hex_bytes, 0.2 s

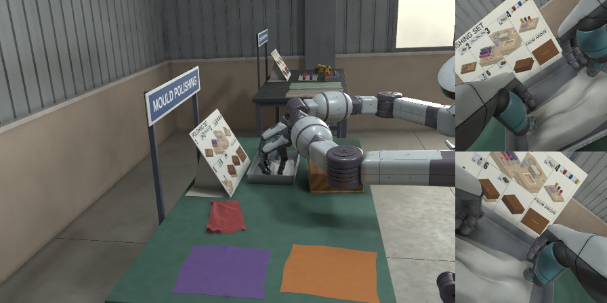R 169 695 1992, 0 100 0, -98 0 22, 24, tips 22 35 153, 30 81 155, 6 80 154. L 161 696 1807, 0 100 0, 97 0 -22, 25, tips 21 -35 153, 30 -81 154, 6 -81 155. Base. Camera 733, -2 31 95, 100 6 0

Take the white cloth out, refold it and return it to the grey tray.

800800800800800800CC0800800800800800800800800800800800800800800800CB1800800800804811802800800800800800800
